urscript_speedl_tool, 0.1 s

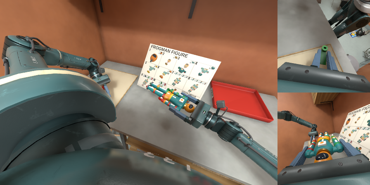R 180 369 323, -75 -6 66, 66 -1 75, 102. L -187 456 439, 43 68 -59, -79 -3 -61, 19. Base. Head 47 44. Camera 526, 0 69 72, 100 0 0

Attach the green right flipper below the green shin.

speedl(in_tool([0.000, 0.000, 0.000, 0.00, 0.00, 0.00]), a=5) # right
rq_move(43) # right
speedl(in_tool([0.172, -0.144, -0.035, -0.08, -1.16, -0.25]), a=5) # left
rq_move(255) # left
set_base([0.000, 0.000, 0.00])
set_head([0.00, 0.00])
